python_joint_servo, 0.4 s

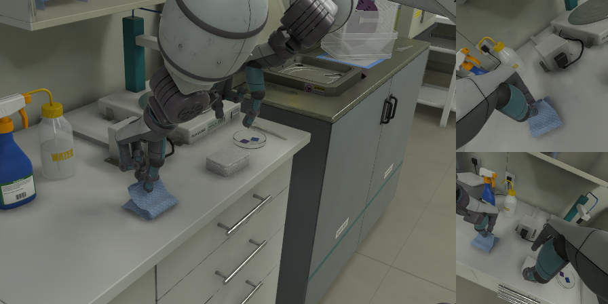R joints 120 20 -96 118 -126 83 -69, 622 155 160, 2 21 -98, 100 -8 0, 31, tips 21 22 154, 22 93 155, 9 54 93. L joints -21 146 5 110 40 -13 104, 723 348 56, -3 1 -100, -100 9 3, 0, tips 21 -45 154, 25 -64 155, 9 -56 79. Torso joints 472. Camera 167 1066 594, 40 -79 -46, -88 -48 5
right.servo_j([2.089, 0.349, -1.681, 2.062, -2.207, 1.451, -1.198])
right.gripper.move(0.031)
right.move_thumb(0.021, 0.022, 0.154)
right.move_index(0.022, 0.093, 0.155)
right.move_middle(0.009, 0.054, 0.093)
left.servo_j([-0.360, 2.551, 0.085, 1.925, 0.693, -0.224, 1.815])
left.gripper.move(0.000)
left.move_thumb(0.021, -0.045, 0.154)
left.move_index(0.025, -0.064, 0.155)
left.move_middle(0.009, -0.056, 0.079)
torso.move(0.472)

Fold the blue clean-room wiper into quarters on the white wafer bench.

right.servo_j([2.088, 0.351, -1.680, 2.062, -2.207, 1.449, -1.199])
right.move_thumb(0.021, 0.022, 0.153)
right.move_index(0.021, 0.094, 0.155)
left.servo_j([-0.412, 2.564, 0.145, 1.825, 1.522, -0.246, 1.005])
left.move_thumb(0.022, -0.057, 0.151)
left.move_index(0.027, -0.053, 0.151)
